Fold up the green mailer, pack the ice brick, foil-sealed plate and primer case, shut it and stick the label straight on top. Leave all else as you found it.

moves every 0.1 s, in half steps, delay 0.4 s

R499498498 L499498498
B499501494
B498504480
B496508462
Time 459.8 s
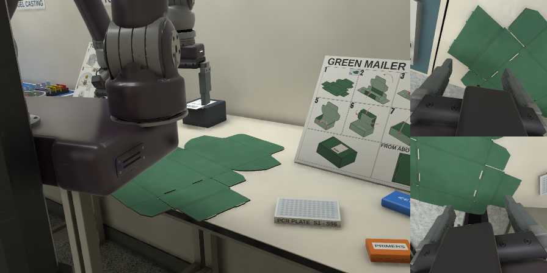C519 R486565499500600499591500457094e479452458 L432590557500600501591500458094e415475521

B494512448
R497498497 B493513442
L497498497 B494512445
B495510454
B497507469
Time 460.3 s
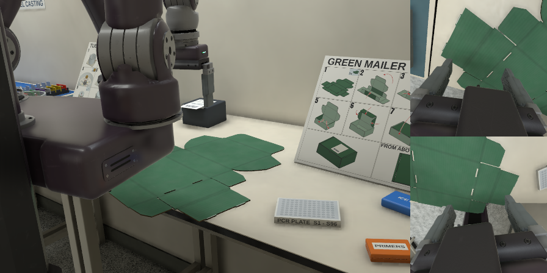C519 R489565492500600499586500448094e478452452 L441590555500600501586500449094e420475522

B499503487
hold
hold
hold
hold
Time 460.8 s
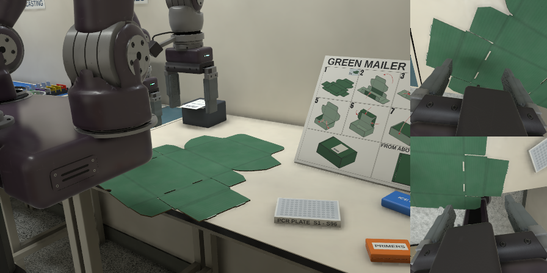C519 R491565483500600499577500437094e474452444 L453590552500600501578500437094e428475522

hold
hold
hold
R500500497
R500510497e500510500 L500508497e500512500
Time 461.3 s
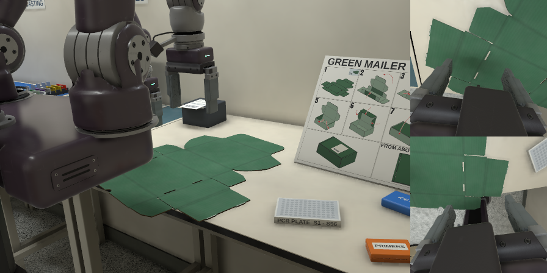C519 R491565483500600499577500437094e474452444 L453590552501600501578500437094e427475522

R498524499e500528500 L498524499e500528500
R498538499e500540500 L498540499e502540501
R498548499e502546507 L498548499e503548502
R498552499e504546508 L500552497e503550502
R498546499e502544504 L501546498e502546501
R500538497e500542500 L498538499e500540500
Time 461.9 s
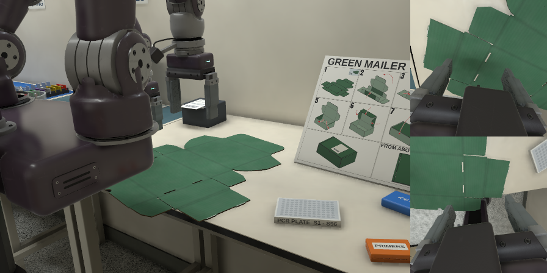C519 R491571483500600499577500437094e474457445 L453595552501600501578500438094e428481522

R500532497e499538494 L498532499e498536499
R500522497e496532489 L498520499e496528495
R498508499
hold
hold
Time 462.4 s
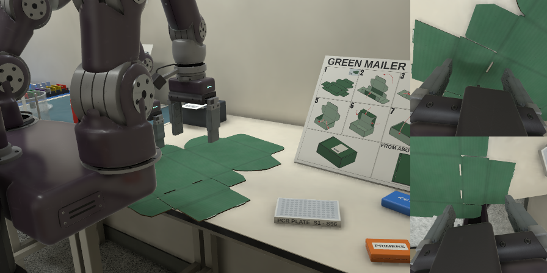C519 R491583483500600499577500437094e475469445 L453608552501600501578500437094e428493522

L500502497
hold
R502516501502506497496 L496496499502506497496
R507556510511518488500 L483488500510518490500
R510584517518528483500 L474484501516526485500
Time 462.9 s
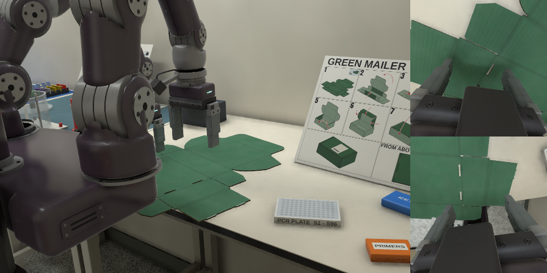C519 R491584483500600499577500437094e474471444 L453609552501600501578500438094e427494522

R508584519519528482500 L474484501516528482500
R505574516516524482500 L480486500512526484500
R502554511512518487500 L483490500510518490500
R500522503
R501502498503502500500 L498498499501502498500
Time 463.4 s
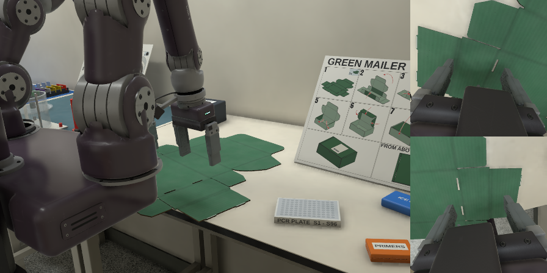C519 R493599486511599508566499424090e477478455 L449606552511599509566499425090e421489519

hold
hold
R498498499
hold
L498498496
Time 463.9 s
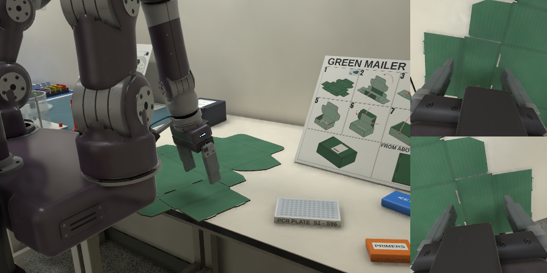C519 R493607488516598512559500419090e475486454 L447605552517598512560500420090e418489518

L498496496
L498496496
hold
hold
R498502499 L500502497
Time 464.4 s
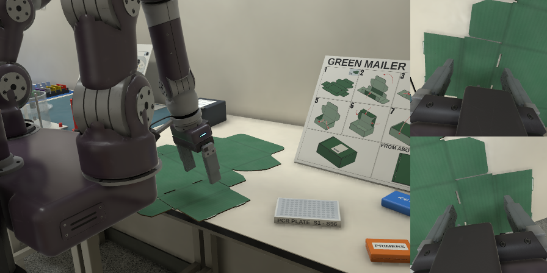C519 R493607488517598512559500419090e475486454 L446605552517598512560500420090e418488518

R498518499 L500518497
R498536499 L498534499
R498536499 L500534500
R498528499 L498526499
R498520499 L498520496
R498514499 L500516497
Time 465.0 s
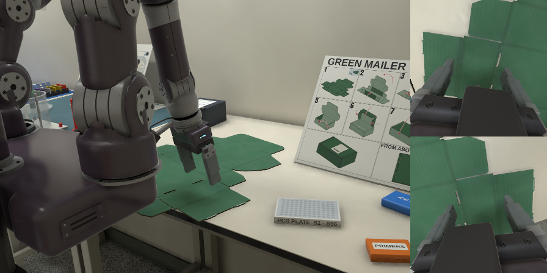C519 R493610488517598512559500419090e475490455 L446608552517598512560500420090e419491519

R500510497
R500510497500500500500 L500506500
hold
hold
R512508504500498500500 L507506500500498500500
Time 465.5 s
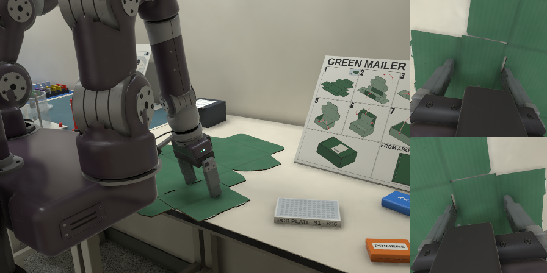C519 R493615488517598513559500419090e475495455 L446614552517598513560500420090e420495520

R524506511500494500500 L513506502500494500500
R544506521500490500500 L524506505499490502500
R561506529500488500500 L532508507499488502500
R566506532500486500500 L537508508500486500500
R563506533500486500500 L537508508501486498500
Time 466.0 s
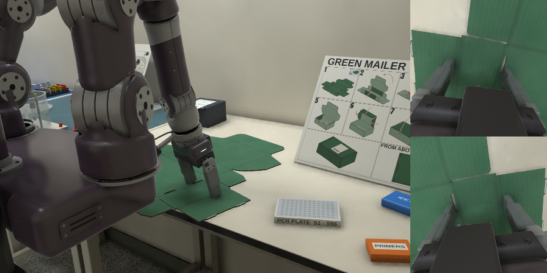C519 R494615488517598513560500420090e476495456 L446614552517598513561500421090e421495521

R503500502500500500500 L497500500500502500500
hold
hold
hold
hold
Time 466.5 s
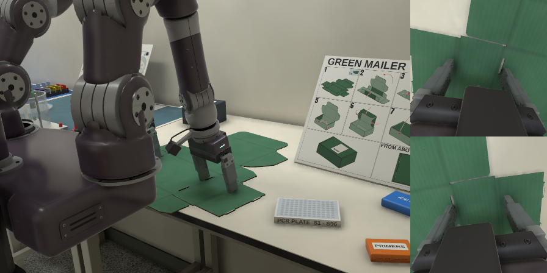C519 R502615492515598513565500424090e483494462 L452614553514598514569500427090e426494523

R506500505501498498500 L503502500500498500500
R516502509501496498500 L507502500500496500500
R526502512500494500500 L514502501500494500500
R534502515500492500500 L519502502500492500500
R537502520501492498500 L520502503501492498500
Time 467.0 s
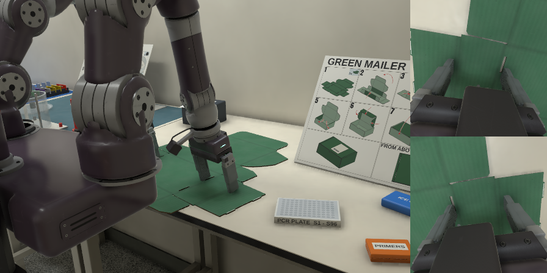C519 R502615493515598513565500424090e483494462 L451614553515598513567500425090e425494523

R537502520501492498500 L522502504501492498500
R537502520500492500500 L522502504500492500500
R539500522500492500500 L523502502500492500500
R539500522501492498500 L522502501501492498500
R537500520501492498500 L519502502503492500500
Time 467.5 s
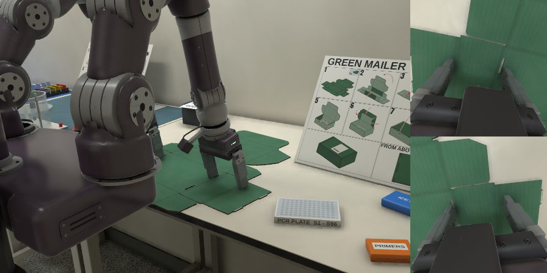C519 R509615497514598514570500429090e490494467 L454614553514598514571500430090e428495523

R536500519500492500500 L520502500500492500500
R538500523500492500500 L520502500500490500500
R539500524500492500500 L520502503503490500500
R538500523501492498500 L519502502501492498500
R522500511 L512502501500496500500
